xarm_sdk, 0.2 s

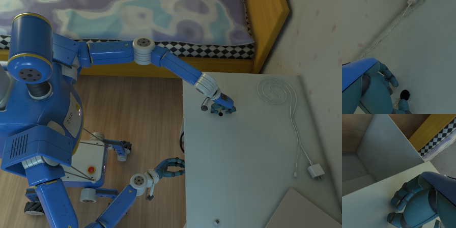R 597 -160 51, 100 0 0, 0 94 -34, 15, tips 15 32 124, 24 62 126, 6 61 125. L 769 74 144, 1 0 -100, -100 1 -1, 18, tips 17 -24 106, 17 -70 107, 6 -43 74. Base. Camera 469 -598 1231, 5 52 -85, 100 -1 6
right.set_servo_cartesian([596.8, -160.4, 50.7, -90.5, 70.1, -90.6])
right.set_gripper_position(133)
right.move_thumb(15.2, 31.9, 124.3)
right.move_index(24.0, 62.4, 125.7)
right.move_middle(6.0, 61.5, 125.0)
left.set_servo_cartesian([769.1, 74.2, 144.4, -179.5, 0.1, -90.5])
left.set_gripper_position(158)
left.move_thumb(17.0, -24.0, 106.2)
left.move_index(17.0, -70.3, 107.4)
left.move_middle(6.2, -43.3, 74.2)
base.move(0.0, 0.0, 0.0)

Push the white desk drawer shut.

right.set_servo_cartesian([604.8, -163.4, 51.2, -89.8, 69.9, -90.1])
right.set_gripper_position(178)
right.move_thumb(14.7, 26.1, 125.5)
right.move_index(23.9, 61.0, 125.1)
right.move_middle(6.0, 61.7, 125.1)
left.set_servo_cartesian([770.1, 73.8, 137.5, -179.6, 0.1, -90.4])
left.set_gripper_position(156)
left.move_thumb(17.6, -23.7, 106.3)
left.move_index(17.0, -70.4, 107.5)
left.move_middle(6.1, -43.4, 73.4)
base.move(0.0, -0.1, 0.0)
